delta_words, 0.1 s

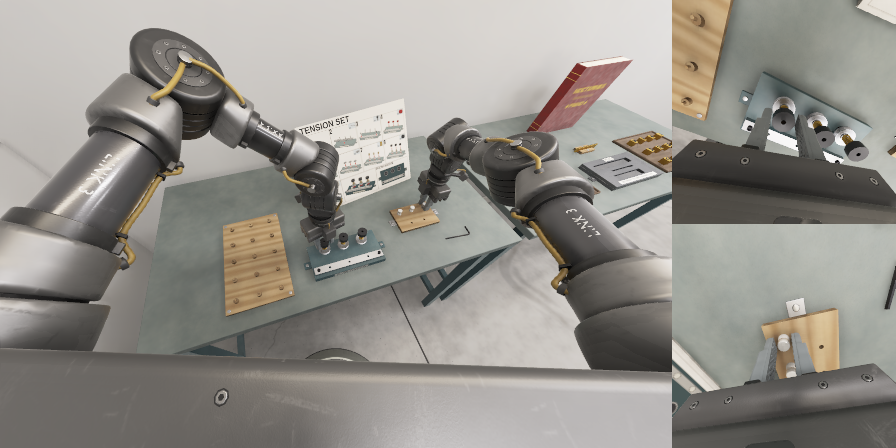R 324 624 540, 0 100 0, 30 0 -95, 22. L -35 577 351, 0 100 0, 85 0 52, 33. Base. Camera 653, 0 81 59, 100 0 0

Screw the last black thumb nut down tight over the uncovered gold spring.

R right 0 close 22 L right 1 ccw 1 open 6 B500500500
